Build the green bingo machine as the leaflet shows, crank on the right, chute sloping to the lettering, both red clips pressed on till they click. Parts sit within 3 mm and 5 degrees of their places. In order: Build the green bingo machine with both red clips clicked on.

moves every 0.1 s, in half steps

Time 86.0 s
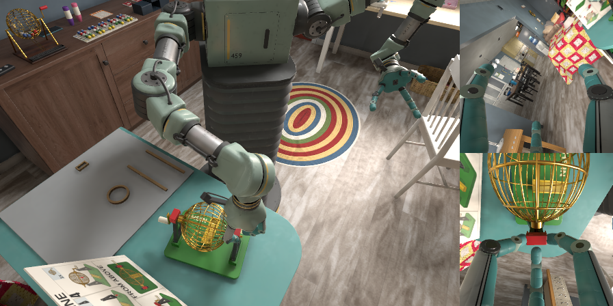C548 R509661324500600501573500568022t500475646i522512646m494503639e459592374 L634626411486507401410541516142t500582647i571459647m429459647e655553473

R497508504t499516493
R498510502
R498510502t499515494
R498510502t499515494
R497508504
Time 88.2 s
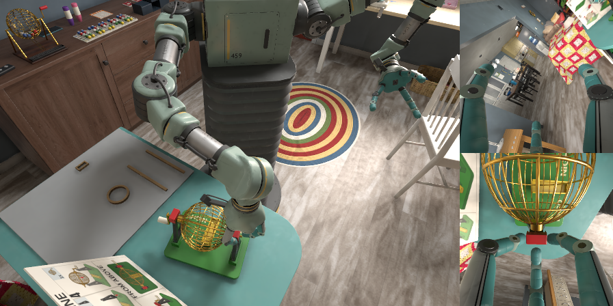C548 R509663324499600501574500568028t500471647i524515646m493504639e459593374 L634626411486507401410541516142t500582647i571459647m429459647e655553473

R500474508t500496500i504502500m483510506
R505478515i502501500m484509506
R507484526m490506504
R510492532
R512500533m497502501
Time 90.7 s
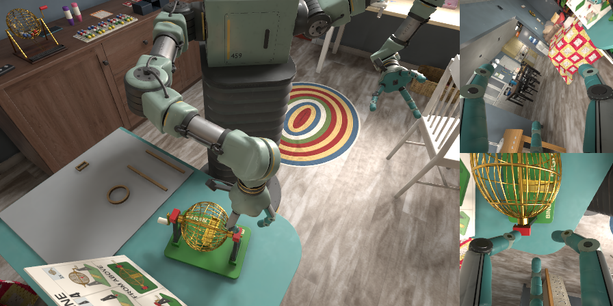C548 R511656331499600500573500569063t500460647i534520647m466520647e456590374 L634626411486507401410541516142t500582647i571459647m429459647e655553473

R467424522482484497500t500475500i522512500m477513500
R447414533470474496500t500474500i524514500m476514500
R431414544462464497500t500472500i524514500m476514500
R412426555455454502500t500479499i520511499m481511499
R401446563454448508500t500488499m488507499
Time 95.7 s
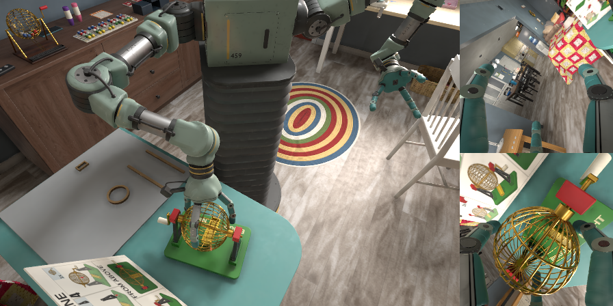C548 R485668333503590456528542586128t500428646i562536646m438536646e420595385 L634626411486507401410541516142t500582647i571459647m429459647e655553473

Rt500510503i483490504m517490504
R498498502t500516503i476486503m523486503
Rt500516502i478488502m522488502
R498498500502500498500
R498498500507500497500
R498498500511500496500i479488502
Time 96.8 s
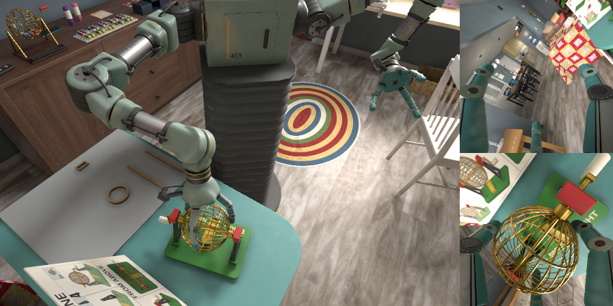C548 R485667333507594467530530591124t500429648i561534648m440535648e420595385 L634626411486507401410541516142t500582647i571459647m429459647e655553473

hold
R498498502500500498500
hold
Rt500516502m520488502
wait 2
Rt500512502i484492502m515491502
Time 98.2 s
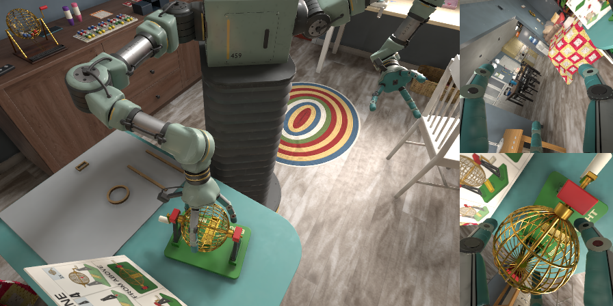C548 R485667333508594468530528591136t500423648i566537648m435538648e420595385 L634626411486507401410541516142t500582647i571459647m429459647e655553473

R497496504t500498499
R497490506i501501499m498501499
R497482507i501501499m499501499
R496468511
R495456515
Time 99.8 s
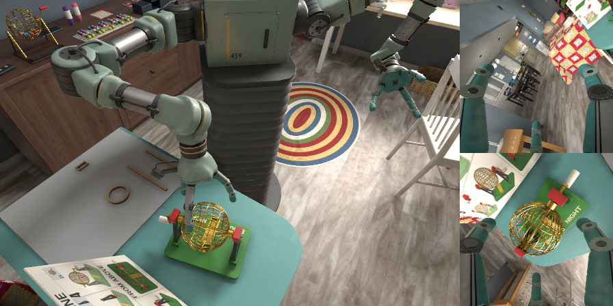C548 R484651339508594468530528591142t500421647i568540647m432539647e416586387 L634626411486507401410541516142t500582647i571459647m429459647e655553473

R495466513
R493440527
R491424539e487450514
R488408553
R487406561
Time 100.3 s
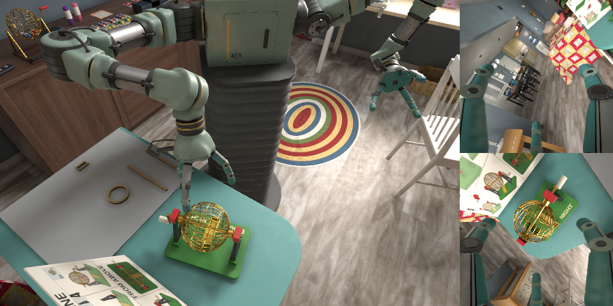C548 R483637346508594468531529591142t500421647i568540647m432539647e413578390 L634626411486507401410541516142t500582647i571459647m429459647e655553473

R487414561
R488426555
R492446543
R494462531
R494480519
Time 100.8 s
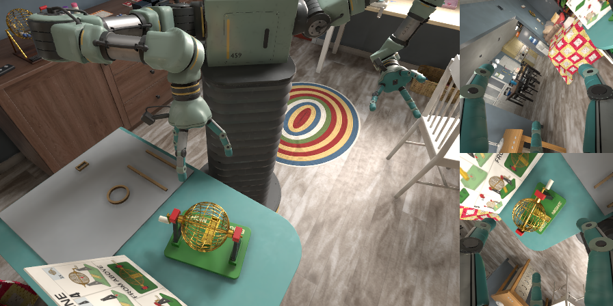C548 R481624355508594468531528591142t500421647i568540647m432539647e409569394 L634626411486507401410541516142t500582647i571459647m429459647e655553473

hold
R497496504
hold
hold
hold
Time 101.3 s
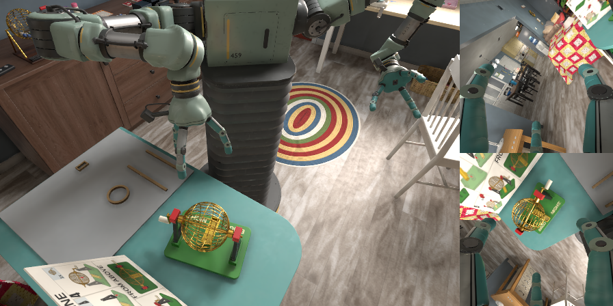C548 R481624356508594468531528591142t500421647i568540647m432539647e409569395 L634626411486507401410541516142t500582647i571459647m429459647e655553473

hold
hold
hold
hold
hold
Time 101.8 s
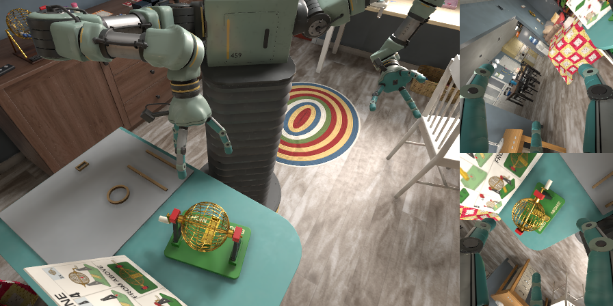C548 R481624356508594468531528591142t500421647i568540647m432539647e409569395 L634626411486507401410541516142t500582647i571459647m429459647e655553473

done
